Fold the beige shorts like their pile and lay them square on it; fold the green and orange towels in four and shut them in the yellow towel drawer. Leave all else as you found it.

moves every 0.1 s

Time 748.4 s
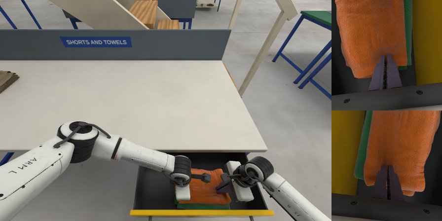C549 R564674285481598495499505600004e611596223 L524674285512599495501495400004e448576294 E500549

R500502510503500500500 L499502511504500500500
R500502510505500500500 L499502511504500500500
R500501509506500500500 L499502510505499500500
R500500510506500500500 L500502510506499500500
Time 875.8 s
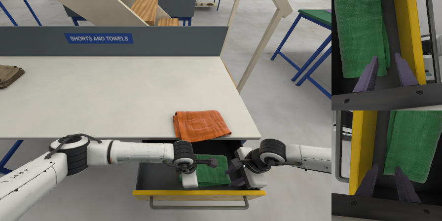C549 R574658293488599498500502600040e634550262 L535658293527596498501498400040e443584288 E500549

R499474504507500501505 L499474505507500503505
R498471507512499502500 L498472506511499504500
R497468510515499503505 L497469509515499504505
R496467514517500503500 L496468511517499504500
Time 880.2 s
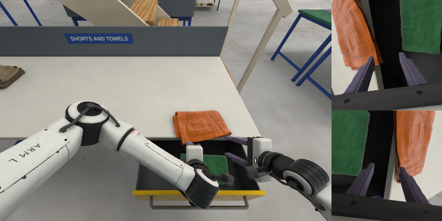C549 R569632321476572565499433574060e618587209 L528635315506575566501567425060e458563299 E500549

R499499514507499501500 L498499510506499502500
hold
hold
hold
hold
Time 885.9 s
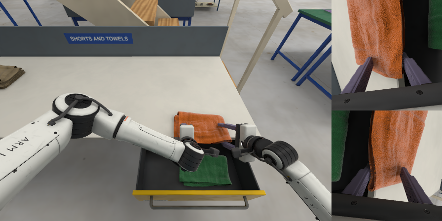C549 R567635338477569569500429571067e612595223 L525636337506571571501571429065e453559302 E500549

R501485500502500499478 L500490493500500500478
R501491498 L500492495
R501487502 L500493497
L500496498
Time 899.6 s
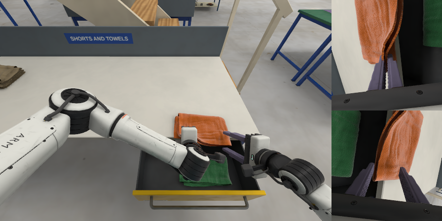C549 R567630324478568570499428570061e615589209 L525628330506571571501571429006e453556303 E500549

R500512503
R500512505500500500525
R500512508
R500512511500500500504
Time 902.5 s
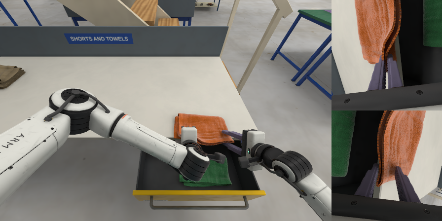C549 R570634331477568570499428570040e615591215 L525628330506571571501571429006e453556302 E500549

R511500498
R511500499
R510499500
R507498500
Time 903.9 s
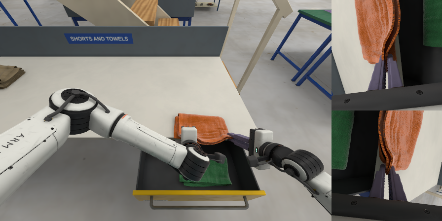C549 R576632331477568570499428570006e619587215 L525628330506571571501571429006e453556302 E500549

R500502499500500500495
R500503497
R500503496
R500502496
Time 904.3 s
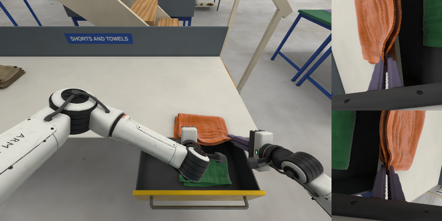C549 R576634330477568570499428570006e619587214 L525628330506571571501571429006e453556302 E500549

R500501497
R500500497
R500500498
hold
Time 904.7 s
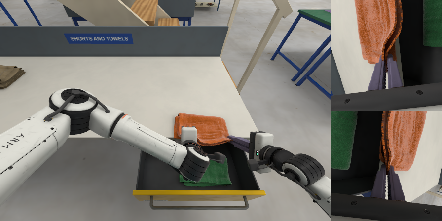C549 R576634329477568570499428570006e619587212 L525628330506571571501571429006e453556302 E500549

hold
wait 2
R500494502499500500500 L500497501
R500488504498500500500 L500493503499500500500
R500484506498500500500 L500490505498500500500
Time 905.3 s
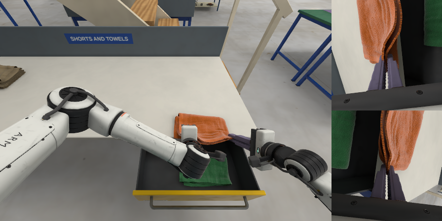C549 R576630330478569569499430571006e620586214 L525626331506571570501570429006e452555303 E500549

R500483507498500500500 L500489506497500500500
R500481508497500500500 L500488507497500500500
R500480509496500500500 L500486509496500500500
R499479512495500500500 L499483511495500500500
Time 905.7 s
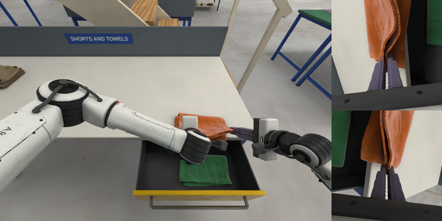C549 R575622334478573565499433574006e623584222 L525620334506575566501566425006e450551304 E500549

R499477514494500500500 L498482514494500500500
R499476516494500499500 L498481517494500500500
R499477516493501499500e500498539 L498480518494500500500
R499477515493501500500e497498539 L498479517493500500500
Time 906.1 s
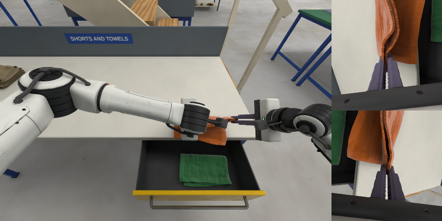C549 R575612341479579558499441581006e625583238 L524612341506581559501559419006e446545305 E500549

R498477514493500500500e496495538 L498479516493500499500
R498479513493500500500 L499480514493501499500
R498481512493500499500 L499482513493501499500
R499482510494500499500 L499484512494500500500
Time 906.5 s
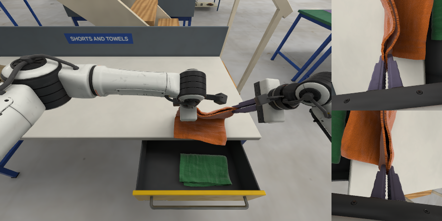C549 R574603346480585549499449586006e622580254 L523604348508586550501550413006e444540306 E500549

R499484509495501500500 L499485511495500500500
R499486507495501500500 L499486509495500500500
R499488506496500499500 L498488508496500499500
R500493504 L499493505497500499500
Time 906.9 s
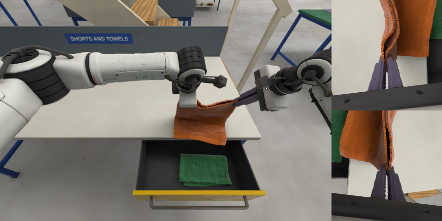C549 R574597349481588544499455589005e620577264 L523598351508589544501544410006e444536306 E500549

R500498502499500500500 L500497501499500500500
hold
hold
hold
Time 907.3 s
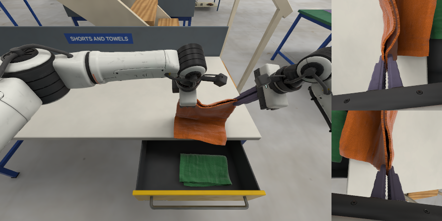C549 R574597349481588544499455590005e620576265 L523598351508589544501544410006e444536306 E500549

hold
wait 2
R500499500 L500499501499500500500
R500493503498500500500 L500494503497500500500
R500487506495500500500 L499487505496500500500
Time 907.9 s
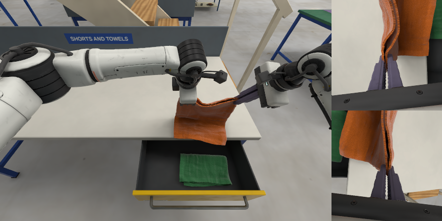C549 R574595350481589542499457590005e619576266 L523596352508590542501542409006e444536306 E500549

R500483507494500500500 L499483505495500500500
R500481507494500500500e499479521 L499480505494500500500
R500478505493500500500e502473520 L499477504493500500500
R501474503493500500500e501470520 L499475501492500500500
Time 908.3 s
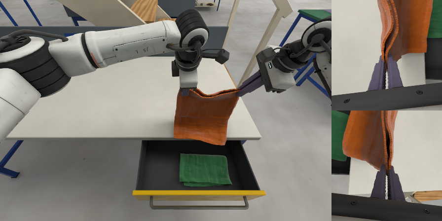C549 R574586353481593533499467594005e618567276 L522587354508594533501533406006e446531306 E500549

R500471500492500500500e500468520 L500472498492500500500
R501469496491500500500e500466518 L500470495491500499500
R501468492490500501500e501464514 L499468490491500499500
R501469489491500501500e501465511 L499469486491500499500
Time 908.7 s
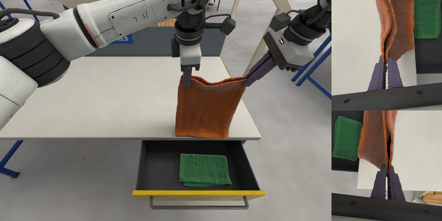C549 R574573351480596520499480598005e618553283 L522573351510597521501521402006e449525305 E500549

R501473487491500500500e501471507 L499473484491500500500
R500478486492500500500e501474505 L499478484491500500500
R500483484493500500500e502479502 L499483483492500500500
R500486481493500500500e504484498 L499486481494500500500
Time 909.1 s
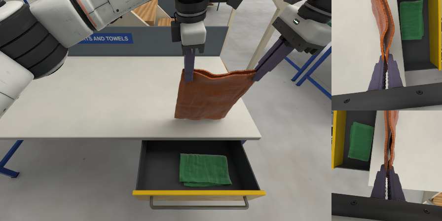C549 R574563344481598509499491600005e619541285 L522564344510599509501509400006e451520305 E500549

R500489481494500500500e507484494 L500489481495500500500
R500492482495500500500e508484493 L500492483495500500500
R500496489 L500496489
L500499496498500500500
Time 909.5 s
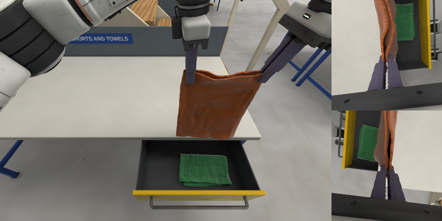C549 R575560338481598504499496600005e622535283 L522561338510599504501504400006e451519305 E500549

R500500500499500500500
hold
hold
hold
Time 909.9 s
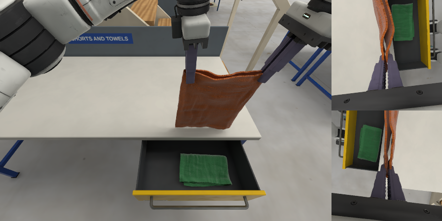C549 R575560338481598503499497600005e621535283 L522561338510599503501503400006e451519304 E500549

hold
hold
hold
hold
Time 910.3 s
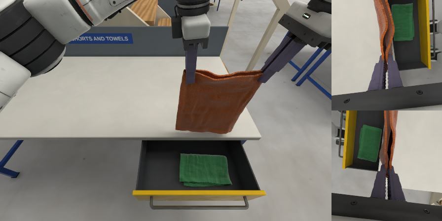C549 R575561338481598503499496600005e621535283 L522561338510599503501503400006e451519304 E500549

hold
hold
hold
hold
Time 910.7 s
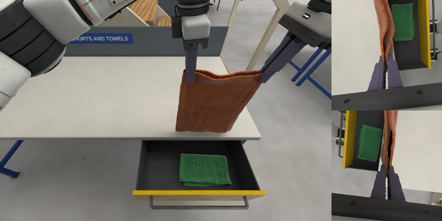C549 R575561338481598503499497600005e621535283 L522561338510599503501503400006e451519304 E500549

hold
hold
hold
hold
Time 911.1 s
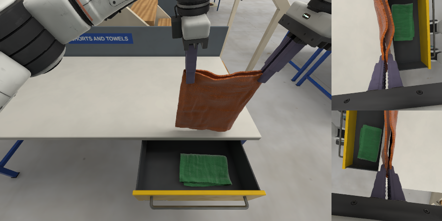C549 R575561338481598503499497600005e621535283 L522561338510599503501503400006e451519304 E500549

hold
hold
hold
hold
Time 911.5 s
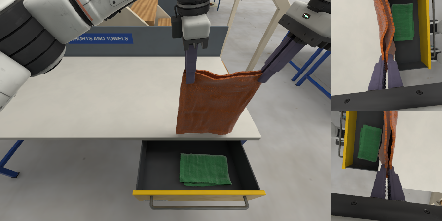C549 R575561338481598503499497600005e621535283 L522561338510599503501503400006e451519304 E500549

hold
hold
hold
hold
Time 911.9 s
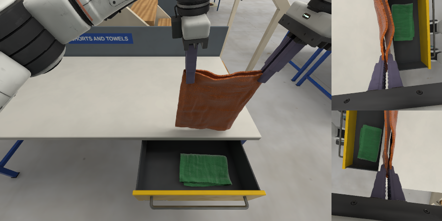C549 R575561338481598503499497600005e621535283 L522561338510599503501503400006e451519304 E500549

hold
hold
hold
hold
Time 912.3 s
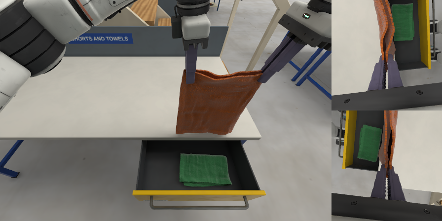C549 R575561338481598503499497600005e621535283 L522561338510599503501503400006e451519304 E500549

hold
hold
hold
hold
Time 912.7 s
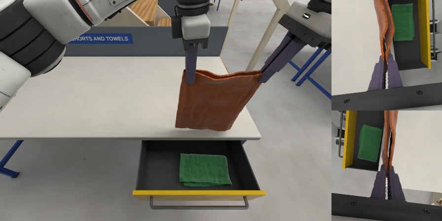C549 R575561338481598503499497600005e621535283 L522561338510599503501503400006e451519304 E500549

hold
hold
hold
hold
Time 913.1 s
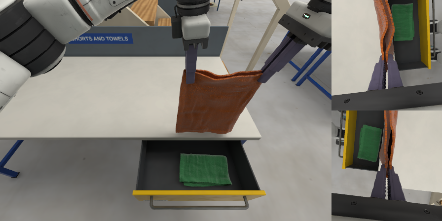C549 R575561338481598503499497600005e621535283 L522561338510599503501503400006e451519304 E500549

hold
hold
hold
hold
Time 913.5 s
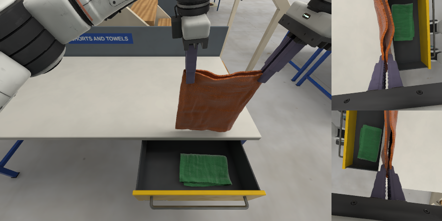C549 R575561338481598503499497600005e621535283 L522561338510599503501503400006e451519304 E500549

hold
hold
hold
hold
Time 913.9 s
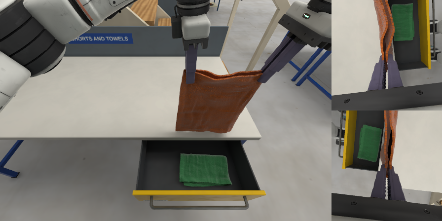C549 R575561338481598503499497600005e621535283 L522561338510599503501503400006e451519304 E500549

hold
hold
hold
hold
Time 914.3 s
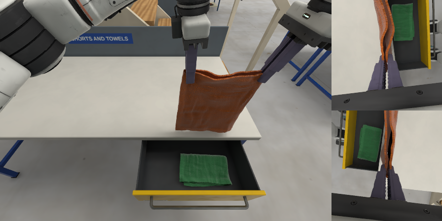C549 R575561338481598503499497600005e621535283 L522561338510599503501503400006e451519304 E500549

R498500491e505496495 L499501491
R497501482499500500500e510494488 L497502482499500500500e488495500
R497502478498500500500e512494486 L496503478498500500500e485492499
R496504479e511493486 L496504479
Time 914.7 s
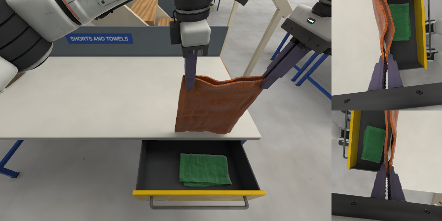C549 R573561331481598502499498600005e625533279 L521562331510599503501503400006e447517305 E500549

R495506481498500500500e509494488 L496507481497500500500
R495507482498500500500e509494487 L495508482
R494511483497500501500 L493511482497500500500
R493514484 L492515483
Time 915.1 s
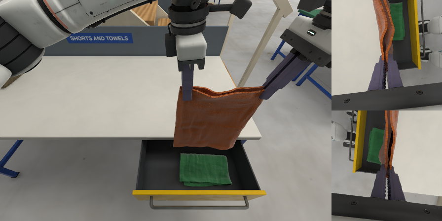C549 R571565323481598499500500600005e629531274 L518566323511599500501500400006e442519305 E500549

R491520485497500500500 L492521485497500500500
R491525487 L492527487
R494527493 L493529494
R496528502 L495529502
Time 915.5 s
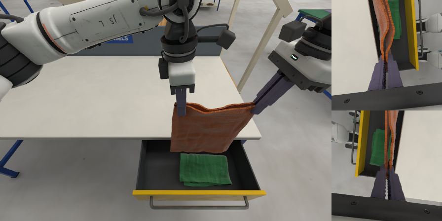C549 R568576319481598498499502600005e631535271 L515578319511599498501498400006e436525305 E500549

R496527515 L496527515500500501500
R495525526502500500500 L495525526502500501500
R495521532504500500500 L495521531504500500500
R496516534506500500500 L496516532505500500500
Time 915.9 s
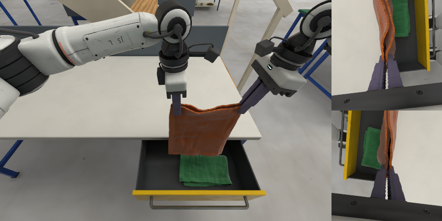C549 R566586330481598501499499600005e628539275 L513588330510600501501501400006e436531306 E500549

R498512535507500500500 L498511533506500500500
R499510536508500500500 L499510534507500500500
R500509536508500500500 L500510533508500499500
R500510534507500500500 L500510531507500499500
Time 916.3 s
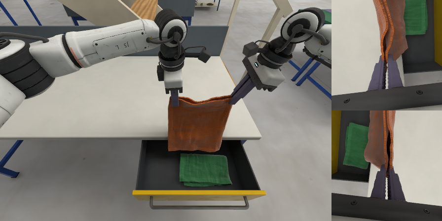C549 R565590346481598511499489599005e624541280 L513592344510599511501511401006e437532306 E500549

R500513531507500500500 L500512529507500500500
R500514529507500500500 L500513527507500500500
R501514526507500500500 L500514524507500500500
R500514523507500500500 L500514521507500500500
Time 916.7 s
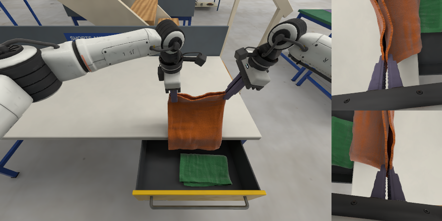C549 R565597358481596519499480598005e620544283 L513599355510598520501520402006e440535306 E500549

R500514521507500500500 L500513519507500500500
R500513520507500500500 L500512518506500500500
R500513518506500500500 L500512517506500500500
R500513516506500500500 L500512515506500500500
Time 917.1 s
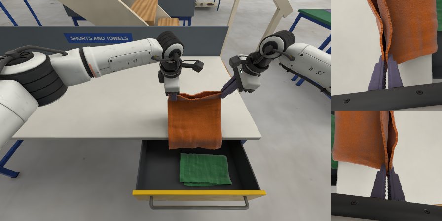C549 R565603366481594528499471596005e619547284 L513604363510595528501528404006e441537306 E500549

R500512515506501500500 L500512514506500500500
R500512513505501500500 L500511513505500500500
R500507508503500500500 L500507508
L500502502502500500500
